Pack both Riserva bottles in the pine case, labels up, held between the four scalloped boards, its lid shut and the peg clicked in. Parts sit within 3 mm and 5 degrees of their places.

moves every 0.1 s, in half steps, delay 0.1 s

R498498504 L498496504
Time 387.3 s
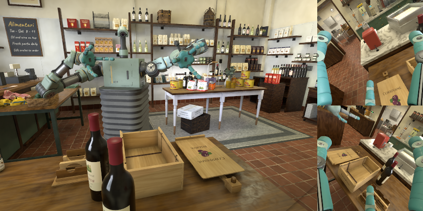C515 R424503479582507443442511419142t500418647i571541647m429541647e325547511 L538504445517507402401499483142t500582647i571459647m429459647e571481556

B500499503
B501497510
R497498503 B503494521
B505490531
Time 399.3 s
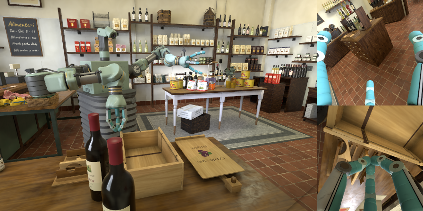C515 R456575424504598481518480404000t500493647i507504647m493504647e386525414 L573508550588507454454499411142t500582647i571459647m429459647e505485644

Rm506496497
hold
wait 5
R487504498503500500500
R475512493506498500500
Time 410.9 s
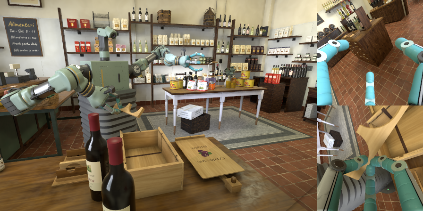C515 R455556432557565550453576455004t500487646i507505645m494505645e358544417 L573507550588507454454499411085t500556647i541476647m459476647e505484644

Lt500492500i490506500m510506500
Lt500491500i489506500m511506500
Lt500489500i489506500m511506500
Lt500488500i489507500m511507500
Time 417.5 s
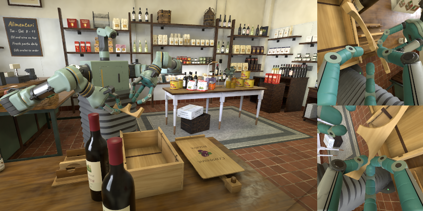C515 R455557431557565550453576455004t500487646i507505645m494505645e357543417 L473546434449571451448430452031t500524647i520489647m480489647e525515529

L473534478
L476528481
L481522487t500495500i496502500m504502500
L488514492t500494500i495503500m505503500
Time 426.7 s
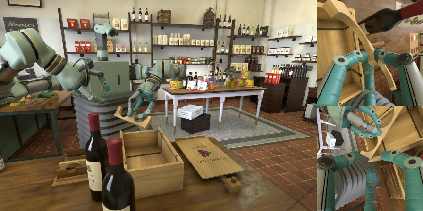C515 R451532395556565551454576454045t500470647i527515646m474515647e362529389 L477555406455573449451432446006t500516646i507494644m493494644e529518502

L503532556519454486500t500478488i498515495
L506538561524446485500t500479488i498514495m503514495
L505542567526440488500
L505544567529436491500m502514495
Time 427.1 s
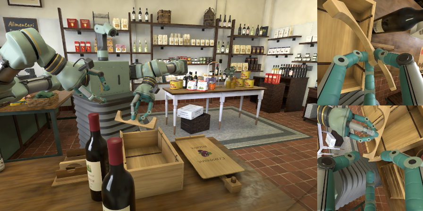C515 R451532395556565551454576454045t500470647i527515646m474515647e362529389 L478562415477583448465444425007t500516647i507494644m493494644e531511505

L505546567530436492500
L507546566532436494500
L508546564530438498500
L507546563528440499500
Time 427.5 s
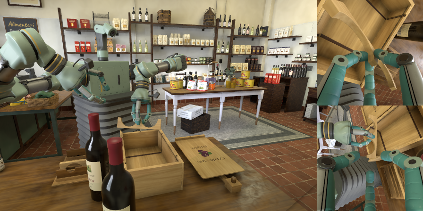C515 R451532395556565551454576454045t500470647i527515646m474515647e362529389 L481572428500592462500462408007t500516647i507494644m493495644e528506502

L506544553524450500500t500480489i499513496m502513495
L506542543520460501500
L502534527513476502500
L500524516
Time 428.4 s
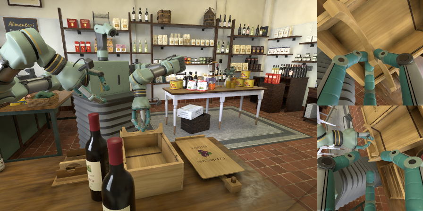C515 R451532395556565551454576454045t500470647i527515646m474515647e362529389 L482581435507596474522473406007t500516647i507494644m493495644e526508499

L495506504497500497500
L495508504
L497508505
L499504508500500500500
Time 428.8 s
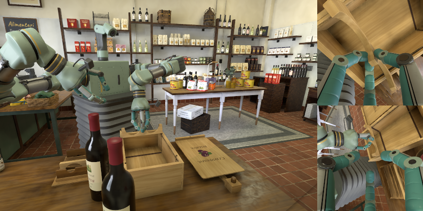C515 R451532395556565551454576454045t500470647i527515646m474515647e362529389 L481582435508596473522471407007t500516647i507494644m493495644e526509499

L498502510504500502500
L500500506517500504500
L502498499528500508500
L502498493532500509500
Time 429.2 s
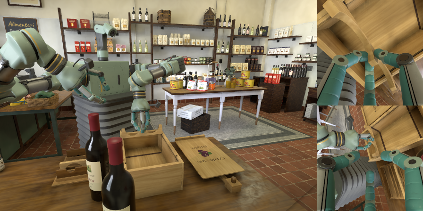C515 R451532395556565551454576454045t500470647i527515646m474515647e362529389 L481583436506598480522480405007t500517647i507494644m493495644e525509497

L502500493529500509500
L502502493522500507500
R500496506 L502504496515500505500
hold
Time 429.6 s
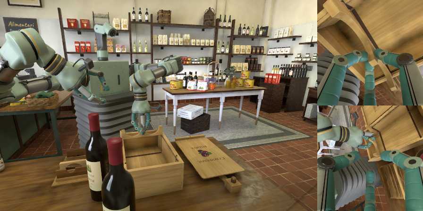C515 R451532395556565551454576454045t500470647i527515646m474515647e362529389 L481584434502600496523495403007t500517647i507494644m493495644e521509493

L500500503503500500500
L500498503
hold
hold
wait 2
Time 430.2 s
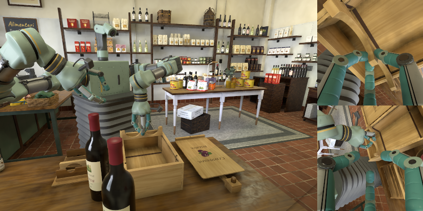C515 R451532395556565551454576454045t500470647i527515646m474515647e362529389 L482584434501600497523497403007t500517647i507494644m493495644e520509493

hold
L501498502
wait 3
L500504503
L500514503
L500530503
L500546503
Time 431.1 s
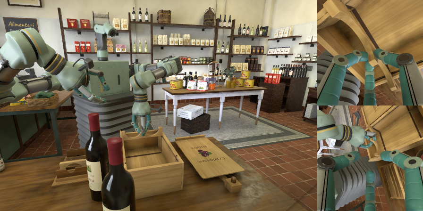C515 R451532395556565551454576454045t500470647i527515646m474515647e362529389 L482586434501600497523497403007t500517647i507494644m493495644e520511492

L500562503
L500570503
L498572504
L498568504
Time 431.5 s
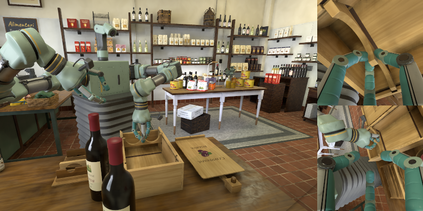C515 R451532395556565551454576454045t500470647i527515646m474515647e362529389 L482597434501600497523497403007t500517647i507494644m493495644e520519491

L500558503
L500544503
L501528504
L501514504
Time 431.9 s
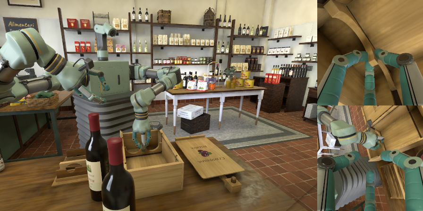C515 R451532395556565551454576454045t500470647i527515646m474515647e362529389 L482607434501600497523497403007t500517647i507494644m493495644e520525490

hold
L500500503
hold
hold
R498504507494500502500t500505500i494496501m505497500 Lt500489495i498505498m502505498
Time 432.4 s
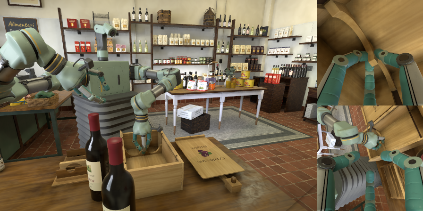C515 R451532395556565551454576454044t500470647i526515646m474515647e362529389 L482608434502600497523497403007t500517647i507494644m493495644e520526490

R493514514486500505500i492495501 L500496503t500501500i499500500m501500500
R488532523472498511500t500505500i496498500m505497500 L498492504t500502500i501499500m499499500
R484548530459494517500t500505500i496498500m504498500 L498486504t500502500i503499500m497499500
R479568531449488521500t500504499i494497498m506497498 L500476503t500503500i504499500m496499500
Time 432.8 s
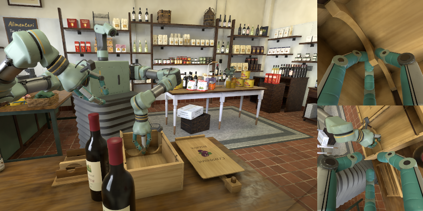C515 R449537398552574542451566444032t500476647i520512647m479512647e360528389 L482607434502600497523497403011t500520647i508493645m492493644e520525490

R477580531445480522500t500502500i498499500m502499500 L500464503i504499500m496499500
R475590527446472523500t500505499i494497498m506497498 L500440503
R475594520447466525500t500500501i501501501m499500501 L501418504t500500499i505498501m495498501
R474600512450462525500 L506398510500498506500i506498502m495498502
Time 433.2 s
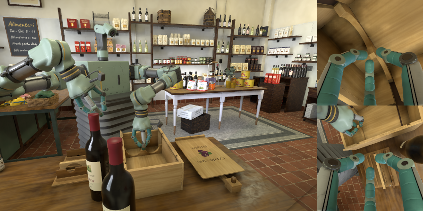C515 R444553401536591521454537419022t500480646i516509646m484509646e359527389 L482599434502600497523497403018t500522647i512492645m488492645e520519491

R473602508453456525500 L516392521498494513500t500502500i508497502m493496502
R467608502457450524500 L531402542494488527500t500511500i513493501m487493501
R464610495461446526500i501500500 L547416563490484540500t500511500i512493500m488493500
R457610484470442526500 L564436582485476553500m491495500
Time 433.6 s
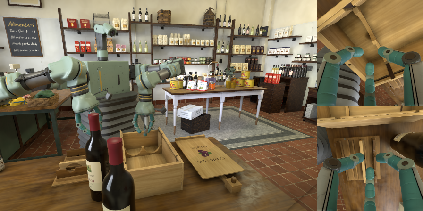C515 R438573400518598503476507403027t500478647i518511647m482510647e360529389 L486582440489599494529497404042t500530647i524486646m476486646e530512503

R453606477477438525500 L573448596480472560500i504498500
R452594470488438523500 L578462605477468562500
R454580468496444520500 L578470607475466559500
R462558472502456514500 L578484607472462556500
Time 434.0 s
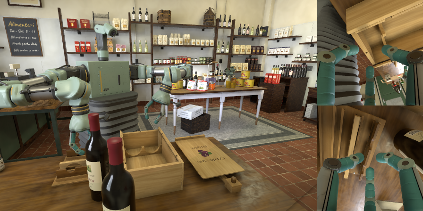C515 R429592395503600498516497401027t500478647i519511647m482510647e357532390 L500573458454585473549499413049t500533646i528484646m472483646e545523537

R473536481502470509500 L576494609471458552500
R486518491 L573506611471452546500
L569512612475450538500
R498500501500498500500 L558512609481450530500
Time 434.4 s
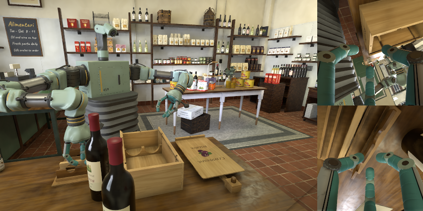C515 R427596393500600499525499403027t500478647i519511647m482510647e356532390 L512574476445564446571502430050t500533646i528484646m472483646e544536575

L547508597487454522500
L530500574493464514500
L518496548498476507500
L507496526501488504500
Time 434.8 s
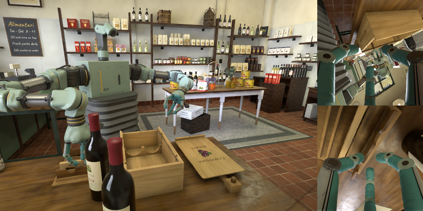C515 R427595393500600499526499403027t500478647i519511647m482510647e356533390 L518574488453557433584505445050t500533646i528484646m472483646e537535597

hold
hold
hold
hold
hold
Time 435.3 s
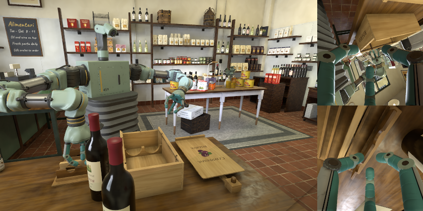C515 R427596393500600499526499403027t500478647i519511647m482510647e356533390 L518574489453557433585507447050t500533646i528484646m472483646e536534598

hold
R497496500 L497498500
hold
L497498500
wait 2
R498506501
R498514501
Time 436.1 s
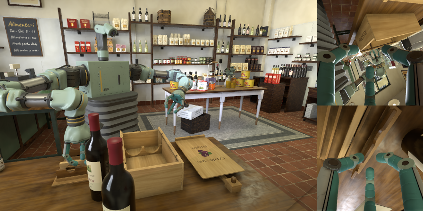C515 R427596393500600499526499403027t500478647i519511647m482510647e356532390 L518574489453557433585507447050t500533646i528484646m472483646e536534598

R498528501
R498538501501502502500
R498544501
R498544501t500505500i496498500m504498500
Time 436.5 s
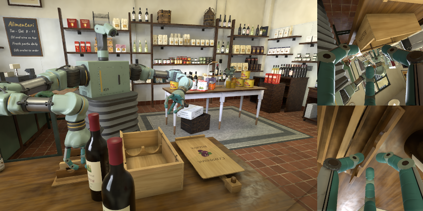C515 R427603393499600500525500403027t500478647i518511647m482510647e357535390 L518574489453557433585507447050t500533646i528484646m472483646e536534598

R498532501t500506500i495497500m505498500
R497520503t500506500i495497500m505497500
R498508501t500506500i495497500m505497500
Rt500506500i495497500m505497500
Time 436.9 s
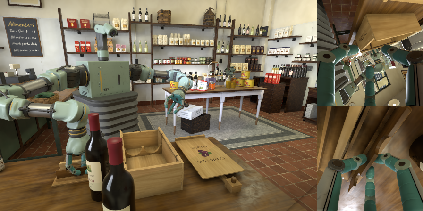C515 R427607393500600500525500403014t500485647i513508647m487508647e357537391 L518574489453557433585507447050t500533646i528484646m472483646e536534598

R498500501t500502499i495497499m505497499
Ri499499499m506497499
Rm506496499
hold
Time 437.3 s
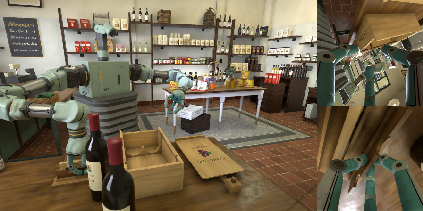C515 R427607393499600500525500403009t500486647i511507647m492506647e357538391 L518574489453557433585507447050t500533646i528484646m472483646e536534598

Ri499499499m501498499
R498496501t500508497i492495496m507494495
R498490501t500513493i485491491m514490489
R498478501t500517491i483489488m518488486
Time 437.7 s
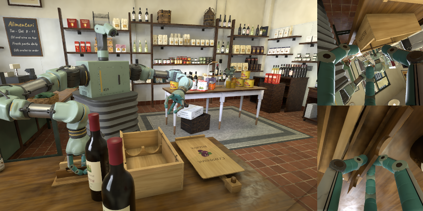C515 R427607393499600500525500403004t500487647i507505645m495505646e357537391 L518574489453557433585507447050t500533646i528484646m472483646e536534598

R500454500i486490490m516489488
R503430500
R513406502496504498500i485490490m515489489
R527392506493508498500
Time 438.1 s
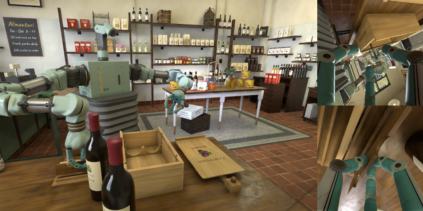C515 R427597393500600499524499403002t500487646i507505645m495505645e357533390 L518574489453557433585507447050t500533646i528484646m472483646e536534598

R548388509490512498500
R567392510490512498500
R587406514487512498500
R602422517485508498500
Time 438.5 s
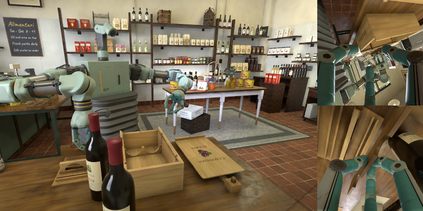C515 R438578394501600493518493402002t500487646i506505645m495505645e368525387 L518574489453557433585507447050t500533646i528484646m472483646e536534598

R614446518483502496500
R621466517483496496500
R627488512483492496500
R627502506483490496500e626500517
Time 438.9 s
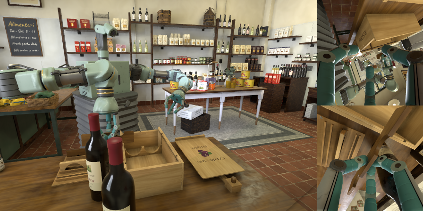C515 R459571396503599483518483403002t500487646i506505645m495505645e390520387 L518574489453557433585507447050t500533646i528484646m472483646e536534598

R627512493483488496500m514488490e618512522
R625516482485488495500e609512527
R616516465485492495500e597512529
R605516456485494495500
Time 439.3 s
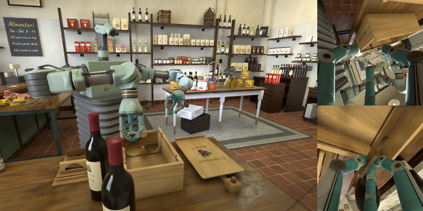C515 R482574393506597475523474406002t500487647i506505645m495505646e409521391 L518575489453557433585507447050t500533646i528484646m472483646e536534598

R584516453485498495500
R561518457488498495500
R533518471e530506513 Le503502495
R514516485e518500508
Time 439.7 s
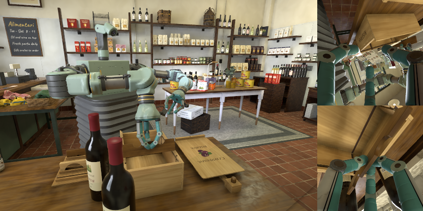C515 R494577385508594468524467409002t500487647i506505645m495505646e419522395 L518575489453557433585507447050t500533646i528484646m472483646e536534598

hold
R499502498499500498500
R497496500
hold
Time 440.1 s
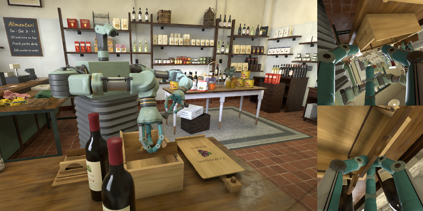C515 R495578385509594467524466409002t500487647i506505645m495505646e420522396 L518574489453557433585507447050t500533646i528484646m472483646e536534598

hold
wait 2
R494498500
hold
hold
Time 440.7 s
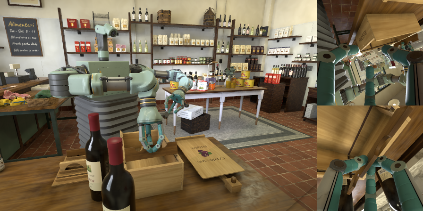C515 R495579385509594467524466409002t500487647i506505645m495505646e419522396 L518574489453557433585507447050t500533646i528484646m472483646e536534598

hold
R497504500503500500500
R497508500504500502500
R497510500504500502500t500517491m513488490
R496508501504500502500
